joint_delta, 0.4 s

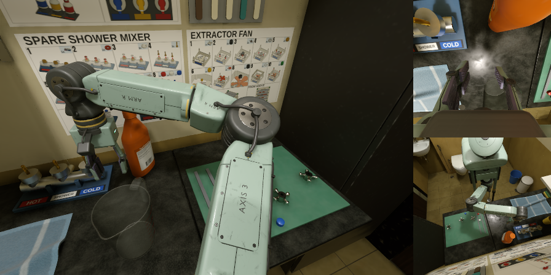R joints 36 113 -75 101 -65 98 -108, 663 156 130, 1 1 -100, -4 -100 -1, 54. Torso joints 601. Base. Head -13 34. Camera 242 -21 489, 80 -19 -57, -23 -97 0

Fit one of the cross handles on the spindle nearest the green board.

R636478523521490522468500 E501500
